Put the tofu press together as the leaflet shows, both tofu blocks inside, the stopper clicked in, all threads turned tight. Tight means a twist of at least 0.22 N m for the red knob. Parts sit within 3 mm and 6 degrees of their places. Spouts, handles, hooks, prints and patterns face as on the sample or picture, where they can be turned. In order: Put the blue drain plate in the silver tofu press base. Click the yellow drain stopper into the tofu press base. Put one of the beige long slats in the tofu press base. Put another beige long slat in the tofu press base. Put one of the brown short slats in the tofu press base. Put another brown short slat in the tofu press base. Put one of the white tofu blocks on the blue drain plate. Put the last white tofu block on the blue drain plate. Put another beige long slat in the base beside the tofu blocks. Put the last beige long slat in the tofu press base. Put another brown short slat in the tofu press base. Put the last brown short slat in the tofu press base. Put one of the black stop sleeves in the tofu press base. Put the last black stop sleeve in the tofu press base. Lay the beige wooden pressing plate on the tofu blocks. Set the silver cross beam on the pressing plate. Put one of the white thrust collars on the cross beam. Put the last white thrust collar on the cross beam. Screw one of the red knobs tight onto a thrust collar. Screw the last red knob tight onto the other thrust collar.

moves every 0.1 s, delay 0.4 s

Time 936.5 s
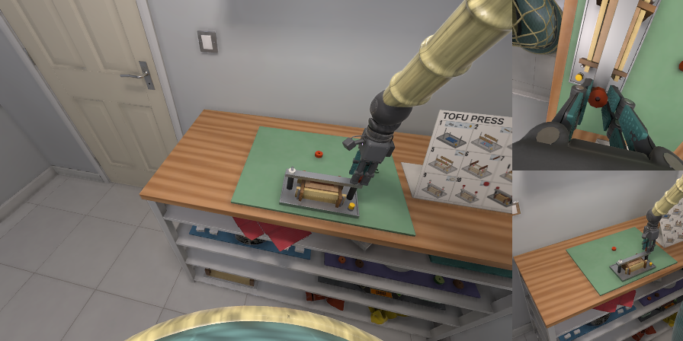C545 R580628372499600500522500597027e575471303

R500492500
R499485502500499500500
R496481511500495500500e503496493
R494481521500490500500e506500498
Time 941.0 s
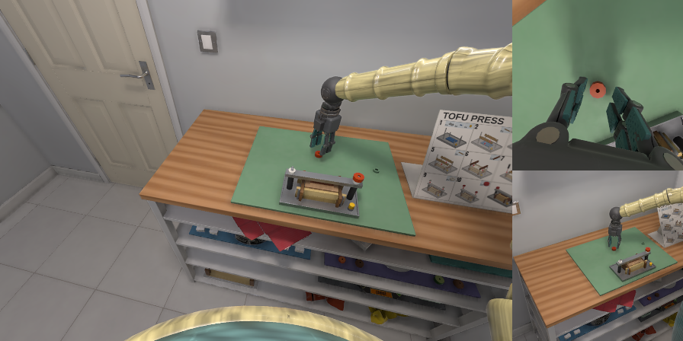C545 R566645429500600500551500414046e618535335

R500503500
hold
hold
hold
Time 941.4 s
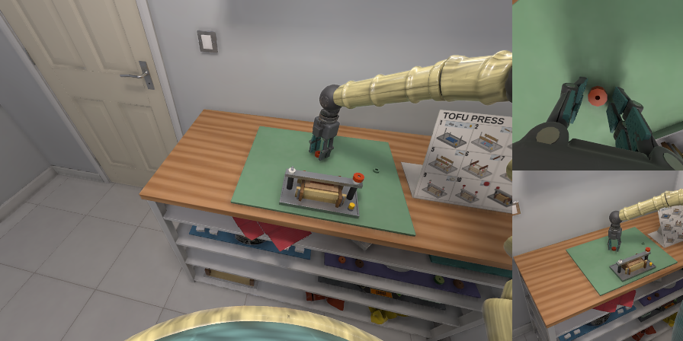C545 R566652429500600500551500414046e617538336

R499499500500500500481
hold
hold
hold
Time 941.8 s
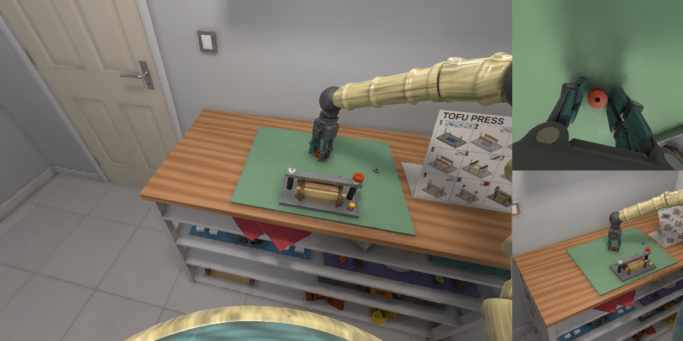C545 R566653429500600500551500414046e617538337

R500499499
R499493499
R498486498500499500500
R494476492500494500500e506489492
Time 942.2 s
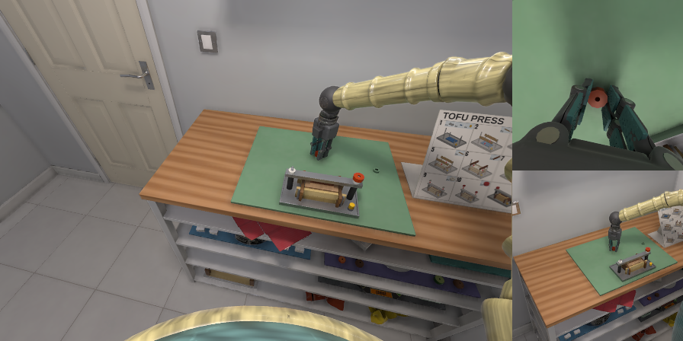C545 R566653430500600500551500414028e617538337

R488471484500488500500e509485489
R482470476500478500500e509482487
R478472471500468500500e510484487
R477477470499464500500e510489488
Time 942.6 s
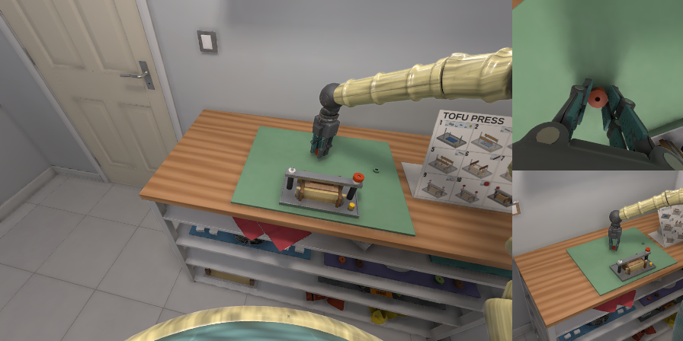C545 R565649429500600500553500415028e617536336

R478481472499463500500e508493491
R480484474499463500500e508496492
R480485475500463500500e508497493
R480485474500463500500e507497494
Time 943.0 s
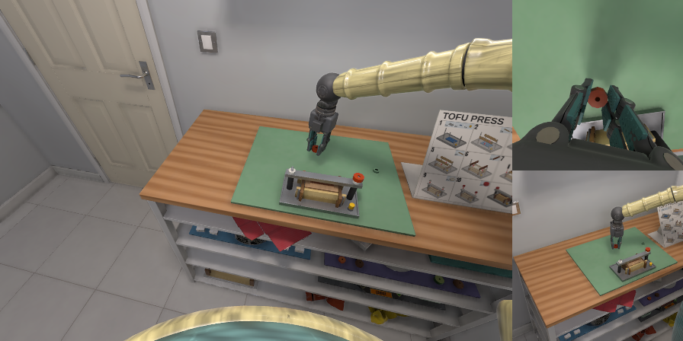C545 R557637418500600500581500441028e621530330

R480485474499463500500e506497494
R479485474499463500500e505498495
R478485472499464500500e504497495
R477485470500466500500e503496496
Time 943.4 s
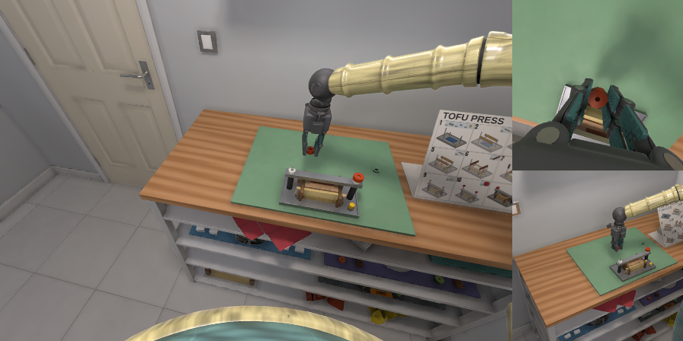C545 R548630407500600501600500493028e624527326

R476487469500469500500
R479494472499477500500
R483500478499485500500
R490505488499492500500
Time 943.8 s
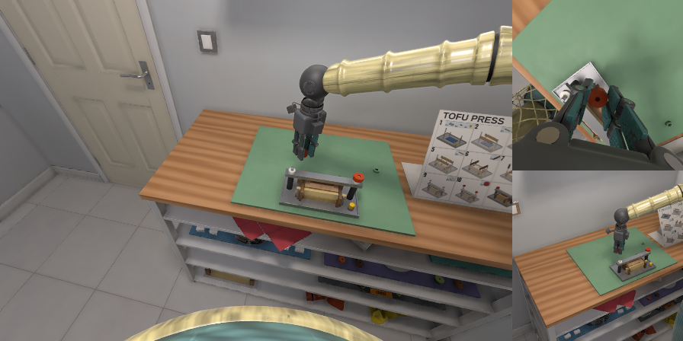C545 R539623395500600500589500546028e626525324

R495506495
R498505498
hold
hold
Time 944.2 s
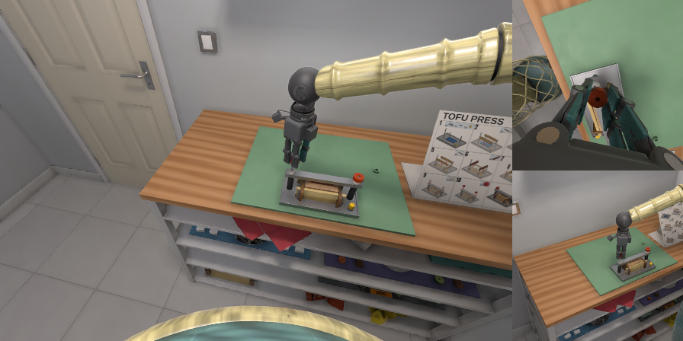C545 R530621385500600500570500571028e626523323

R500499500
hold
hold
R500504500
R500507500
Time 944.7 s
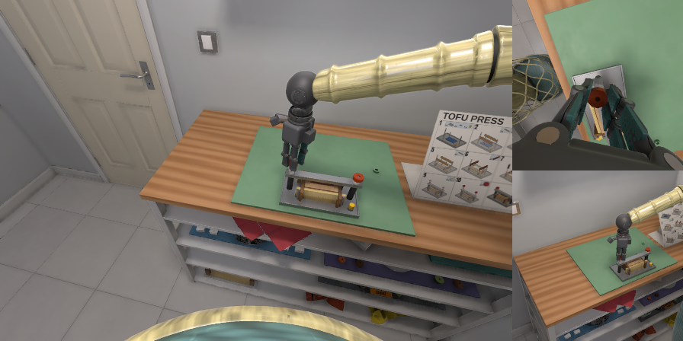C545 R530622384500600500569500572028e625524324

R500508501
R499506501e502506502
Re502507502
hold
hold
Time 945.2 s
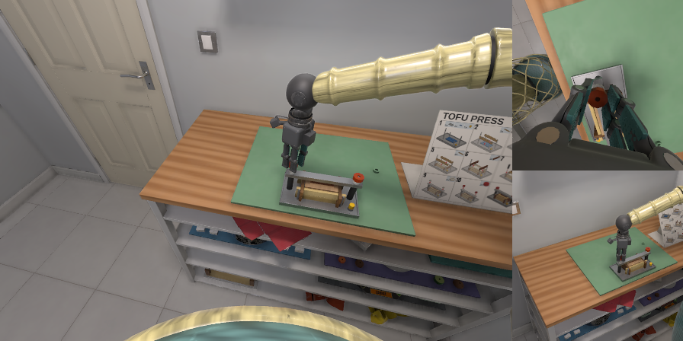C545 R530624384500600500570500572028e625524324

hold
hold
R500503500
R500505500
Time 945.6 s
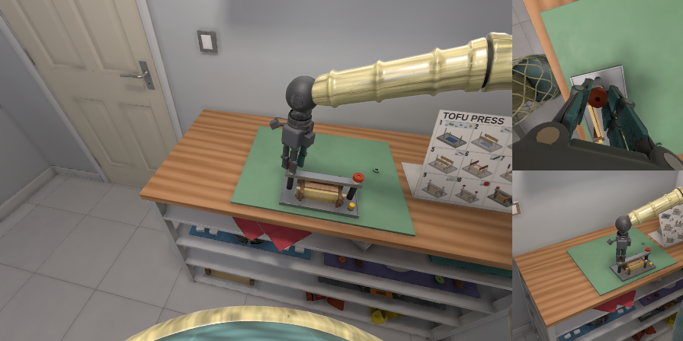C545 R530626384500600500569500572028e626526325

R500505500
R499504500
hold
hold
R500503500500514501500
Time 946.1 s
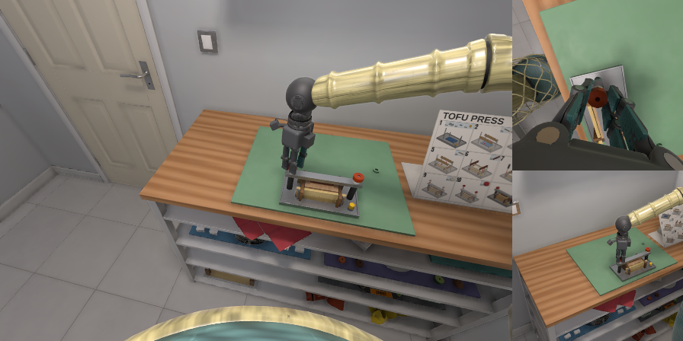C545 R530627384500600500569500572028e626527325

R500503500500530501500
R499503500500542500500e493488499
R499503500500549500500
R499503500500552500500e490485498
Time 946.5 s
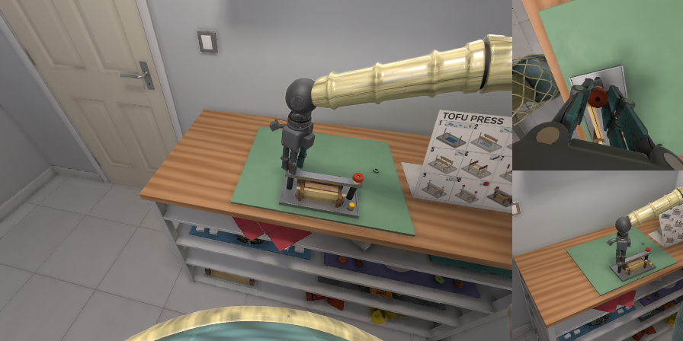C545 R530627384500600500569500572028e625527326

R499503500500553500500
R499502500500553500500e488484498
R499502500500553500500
R499502500500553500500e485481498
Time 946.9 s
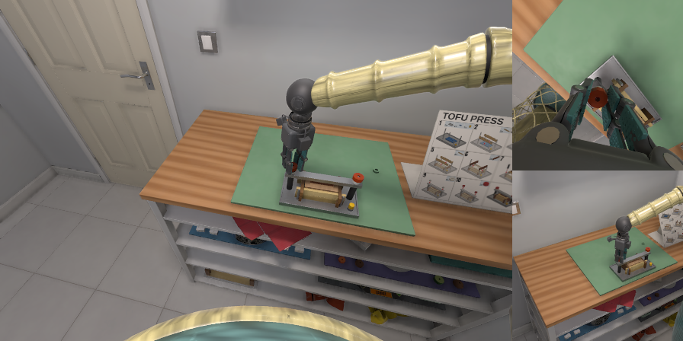C545 R530627384499600500597501523028e623522325

R499502500501554500500
R499502500501555500500e482479496
R499502500500555500500
R499502500500556500500e477478496
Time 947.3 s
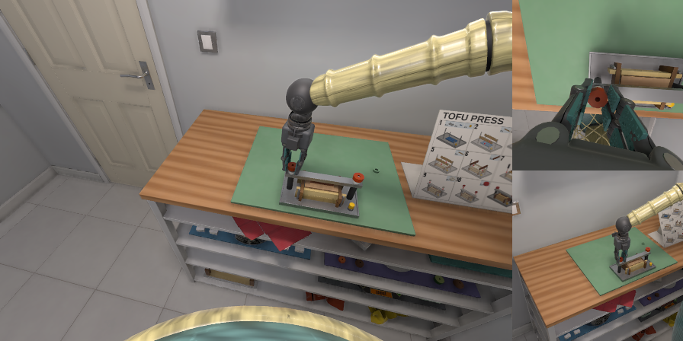C545 R530627384500600500585500447028e618514324

R499501500500557500500
R499501500500557500500
R499501500500558500500e468475494
R499501500501558500500
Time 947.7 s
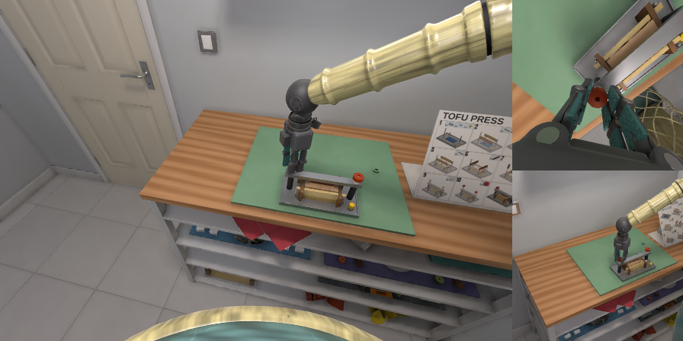C545 R530627384500600500520500402028e610505322

R499501500501558500500e463476493
R499501500500557500500
R499500500500557500500
R499500500500557500500e456480492
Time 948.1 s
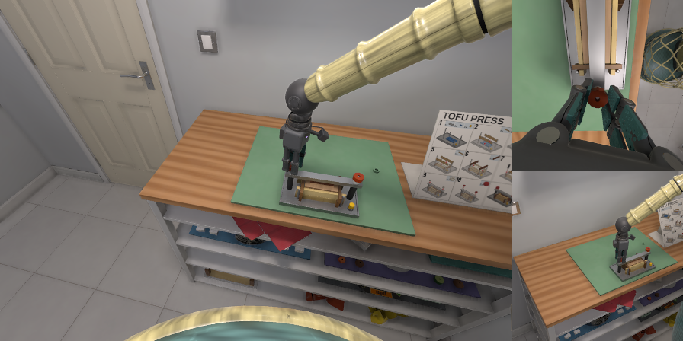C545 R530627384500600500439500421028e598494320

R499500500500558500500
R499500500500557500500
R499500500500557500500e455488492
R499500500500557500500
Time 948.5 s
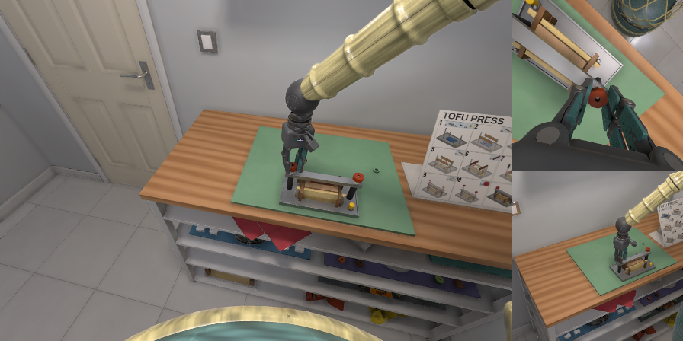C545 R530627384500600500400500496028e581484317

R499500500500557500500e455492492
R499500500500557499500
R499499500500557499500e454497492
R499499500500557500500
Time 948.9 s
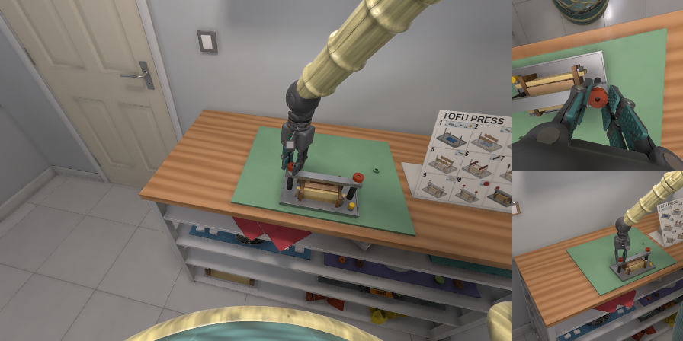C545 R530627384500600499432500574028e562478314

R499499500501557500500
R499499500501555500500e455503492
R498499500500551500500e476502496
R499499500500548500500e492501498
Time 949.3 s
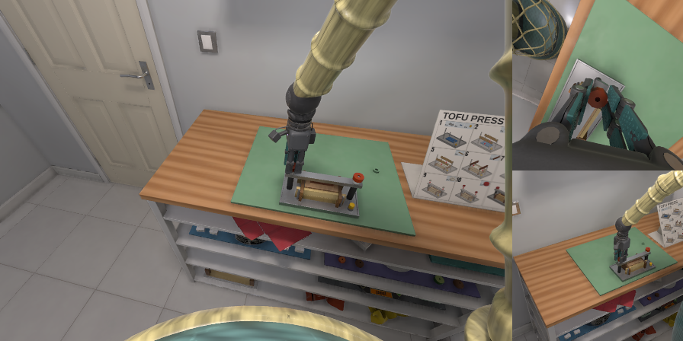C545 R530628384500600499512501599028e543475311

R500499500500541500500e496500498
R500499500500533500500e498500499
R500499500500520500500
R500499500500508500500
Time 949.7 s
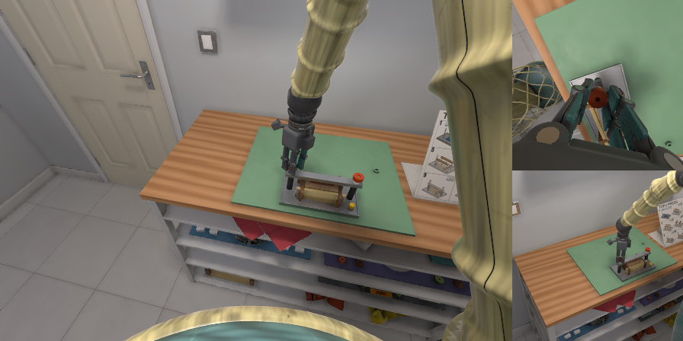C545 R530628384499600500582501558028e528476308

hold
hold
R500499500500499500512
hold
